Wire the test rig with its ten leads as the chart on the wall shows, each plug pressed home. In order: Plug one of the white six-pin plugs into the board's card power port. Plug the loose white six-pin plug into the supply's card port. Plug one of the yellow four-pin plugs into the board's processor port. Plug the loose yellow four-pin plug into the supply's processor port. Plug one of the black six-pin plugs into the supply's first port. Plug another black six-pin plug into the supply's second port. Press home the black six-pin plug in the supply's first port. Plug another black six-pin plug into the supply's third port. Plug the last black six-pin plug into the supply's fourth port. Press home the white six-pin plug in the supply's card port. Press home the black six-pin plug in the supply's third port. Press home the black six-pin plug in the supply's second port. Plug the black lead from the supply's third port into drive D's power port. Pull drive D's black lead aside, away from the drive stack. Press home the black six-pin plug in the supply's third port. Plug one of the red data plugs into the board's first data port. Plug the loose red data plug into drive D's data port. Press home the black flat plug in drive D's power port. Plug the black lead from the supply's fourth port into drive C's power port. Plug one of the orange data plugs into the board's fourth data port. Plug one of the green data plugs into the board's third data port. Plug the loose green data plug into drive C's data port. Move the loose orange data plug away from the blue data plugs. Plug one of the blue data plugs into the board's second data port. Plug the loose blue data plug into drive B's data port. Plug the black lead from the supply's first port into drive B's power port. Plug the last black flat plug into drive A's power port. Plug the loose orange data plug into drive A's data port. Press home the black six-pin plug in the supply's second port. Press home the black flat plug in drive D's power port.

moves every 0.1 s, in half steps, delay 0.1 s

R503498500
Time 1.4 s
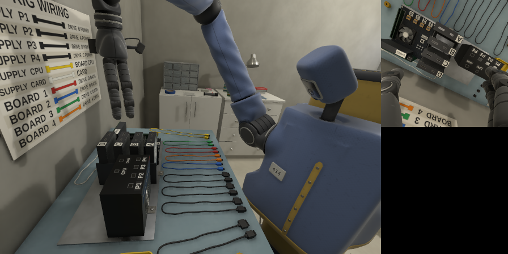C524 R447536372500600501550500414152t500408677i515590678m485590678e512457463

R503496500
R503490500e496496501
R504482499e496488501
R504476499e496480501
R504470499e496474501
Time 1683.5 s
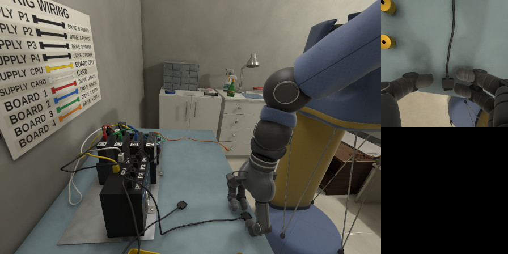C524 R542603339495600499481500598036t500469659i515529660m485528660e619438316

R498454524e491470514
R491454551499500499500t500502500i500499500m500499500e473470518
R482468579500502497500t500502499i500500499m500500499e452486519
R478480592t500501500i500498500m500499500e438498522
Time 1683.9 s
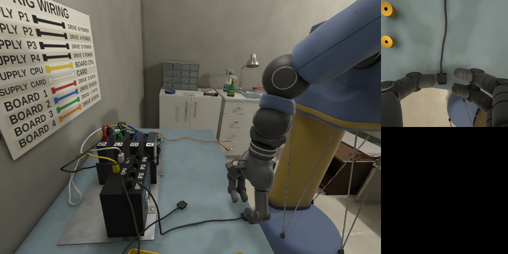C524 R541597344495600499481500598028t500474659i515525660m485524660e617432318

R475484597501502496500t500499500i500498500m500498500e435498522
R475484600t500501499i500497499m500496499e429504525
R478484600500502497500t500501500i500499500m500499500e428504526
R482488602t500503499i500498499m500499499e428508529
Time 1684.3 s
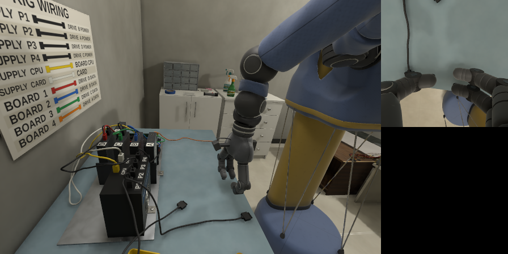C524 R535593364497600499482501598026t500474658i515523660m485523660e604430324

R483490603501502499500t500500501i500500501m500501501e428512529
R487494605501504499500e428518529
R493496605e429518530
R500500603501502501500e432520533
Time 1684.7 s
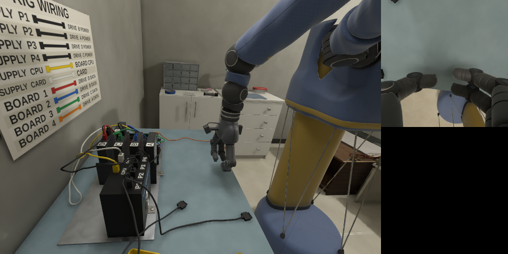C524 R531591386499600499484501599024t500476659i515523660m485523660e589431330

R503502603501504501500
R507504605500504503500
R510508605
R511508603500502503500
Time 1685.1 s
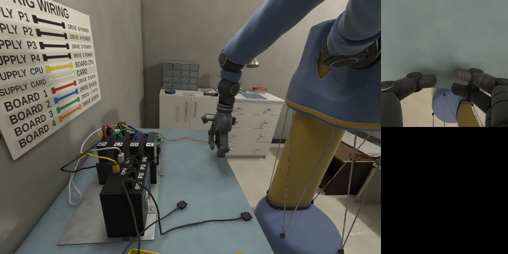C524 R531592409498600499487501599025t500475659i515523660m485523660e574435338

R510508602500504503500e423528553
R514512598501504504500e426528556
R520516592500502506500
R530522577498502510500
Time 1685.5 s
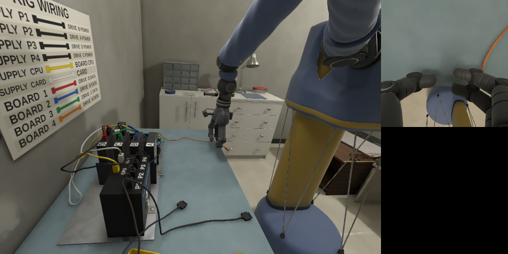C524 R533595430495600499489500599025t500475659i515523660m485523660e557440349

R539530560498502513500
R545534543500500514500
R545536534498500516500
R546536530498500516500
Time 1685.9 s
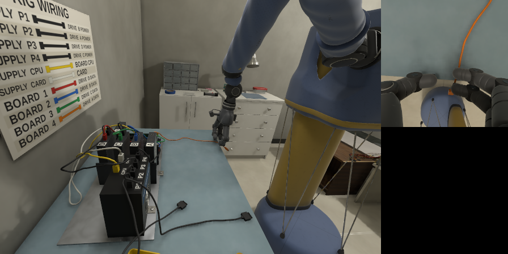C524 R541602443487599498489500599025t500475659i515523660m485523660e544448361

R545534529500500514500
R529520519500500508500
hold
hold
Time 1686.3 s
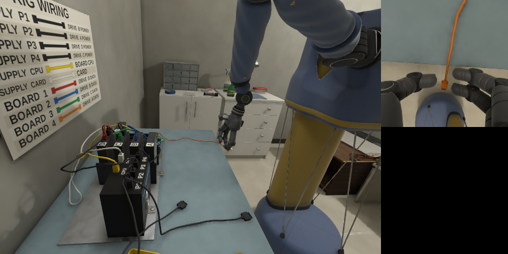C524 R548609449478597498489500599025t500475659i515523660m485523660e534455373

hold
hold
hold
R501498504
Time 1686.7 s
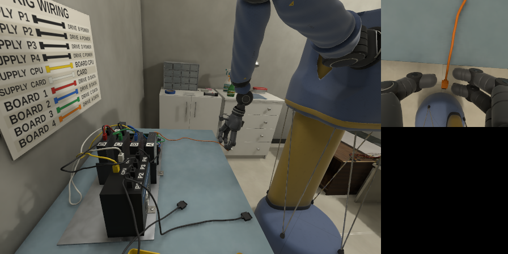C524 R549609448478597498489500599025t500475659i515523660m485523660e534455373

hold
hold
R501498501
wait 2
R504504504499500504500
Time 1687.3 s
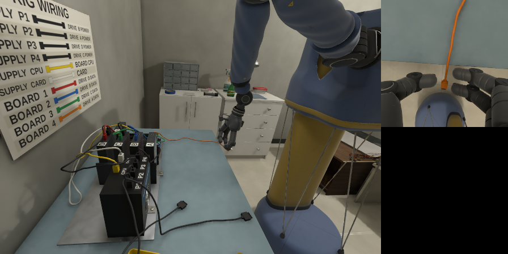C524 R549609449478598498489500599025t500475659i515523660m485523660e534455373

R506510503498502507500
R506512503
R506510503500500506500
R508510503498500507500
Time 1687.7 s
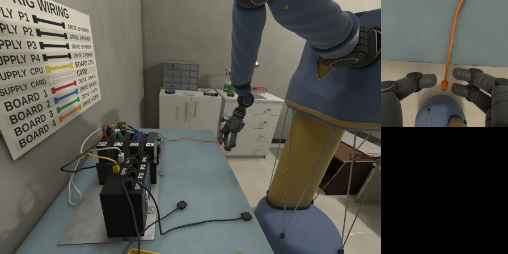C524 R549611449475597497490500599025t500475659i515523660m485523660e532457376

R508512503498500507500
R506512503500500506500
R506510503500500506500
R504504501
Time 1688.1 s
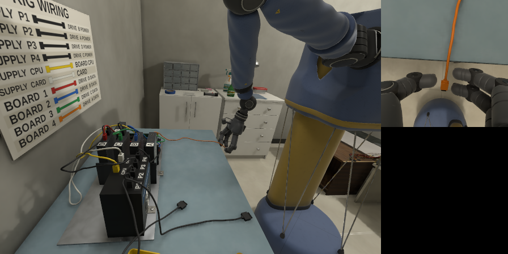C524 R550614449471596497490500599025t500475659i515523660m485523660e528460381

hold
R503498503
hold
Rt500504500i500496500m500496500
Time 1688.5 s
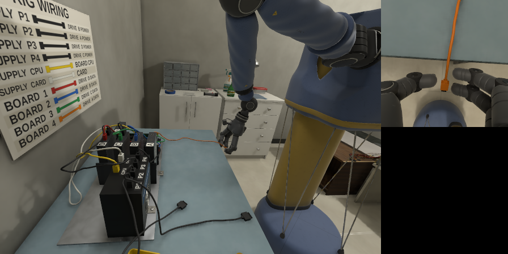C524 R550615449469595497490500599025t500475659i515523660m485523660e527461382

Rt500505500i500495500m500495500
Rt500505500i500495500m500495500
Rt500504500i500495500m500495500
Rt500503500i500495500m500495500
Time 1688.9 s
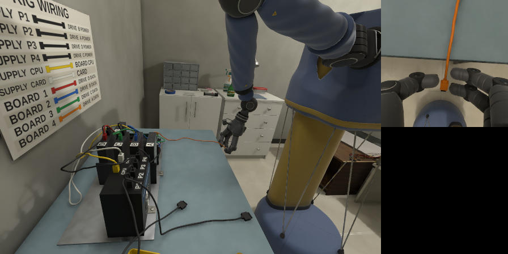C524 R550615449469595497490500599016t500480659i515518660m485519660e527461383

Rt500503500i500495500m500495500
Rt500504500i500495500m500495500
Rt500499500i500495500m500500499
Rt500498499i500495500m500501499
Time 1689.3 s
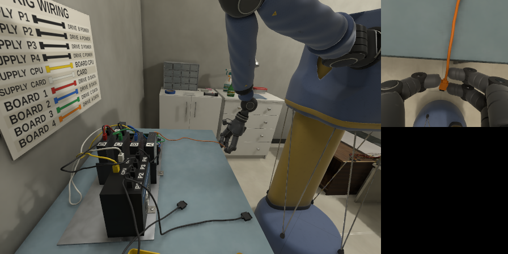C524 R550615449469595497490500599008t500483659i515513660m485514661e527461383

Ri500494500
Ri500494500
Ri500494500
Rt500504499i500499499m500498500
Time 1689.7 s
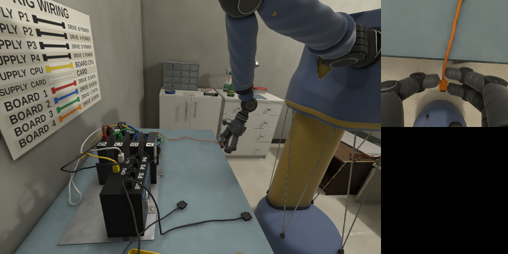C524 R550615449469595497490500599008t500480659i515507661m485515660e527461383

Rt500506498i500498498m500496499
Ri500499498
hold
hold
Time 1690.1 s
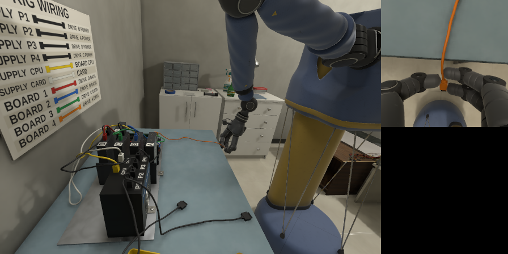C524 R550615449469595497490500599006t500482659i515506660m485515660e527461383

R500484503500500492500i500497498
R497468500500500480500t500504498
R489452497502500473500t500505498m500496498
R480444494503500469500m500495498
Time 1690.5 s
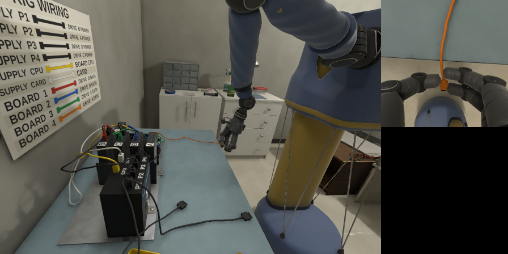C524 R550612449476597497490501599005t500482659i515506660m485515661e531458377

R462446478505502473500t500506497i500496498
R445452461503504480500t500506497m500494497
R440458447502506487500t500507497i500495498
R444462437502506490500
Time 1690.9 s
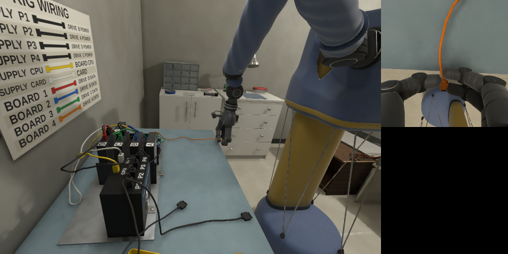C524 R543601444494600499492500600005t500483659i515506660m485515660e545448360

R460472422500506494500
R477482411500508497500m500493497
R490492404500508500500
R497496400499506501500e567478451
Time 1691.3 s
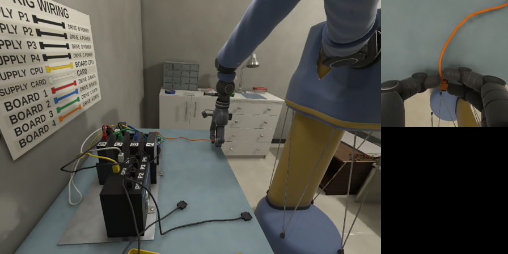C524 R534596427499600500497500600004t500484659i515505660m485515660e559440347

R501498398499506501500e566478458
R500498400499506501500
R500498400499506501500
R501500401499508501500
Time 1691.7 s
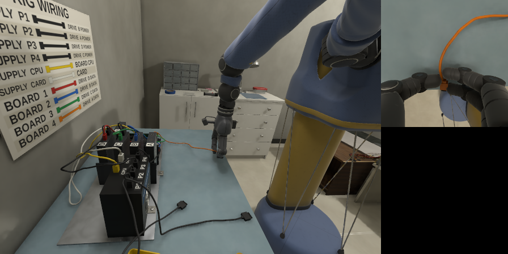C524 R533596405499600500502500600004t500484659i515505660m485515660e575435337

R500504408
R498508418500504500500e540500475
R495512426e527504482
R495516435e520514483
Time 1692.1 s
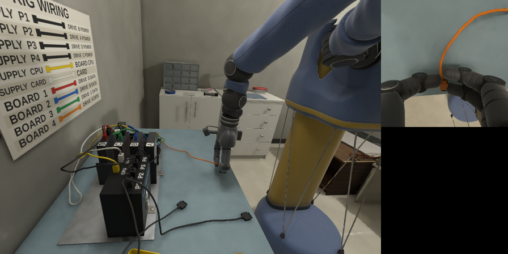C524 R532598385498600500507500600004t500484659i515505660m485515660e588434329

R496520445499500501500e514520486
R496520453
R499520473
R500518492
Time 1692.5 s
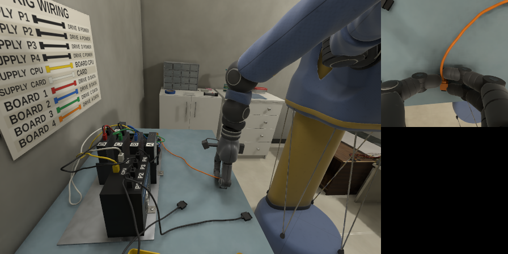C524 R531602372498600500507500600004t500484659i515505660m485515660e592436326

R501510501
hold
R503496503
hold
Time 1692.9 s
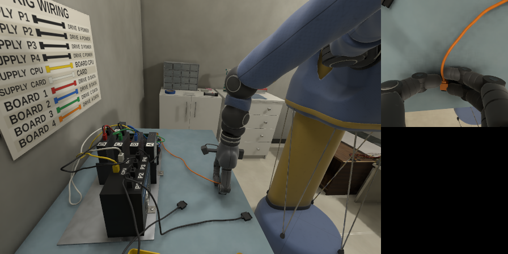C524 R531605370498600500507500600004t500484659i515505660m485515660e592439325

hold
R501498501
Rt500505497i500498498m500495498
Rt500498499i500508500m500502499
Rt500490501i500519500m500510499
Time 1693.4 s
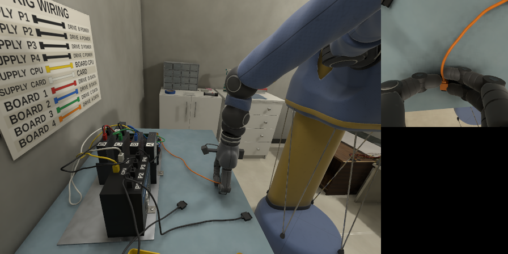C524 R531605371498600500507500600004t500484659i515505660m485515660e592439325

Rt500488500i500520500m500512500
Rt500490500i500515500m500510500
Rt500495500
Rt500499500m500502500
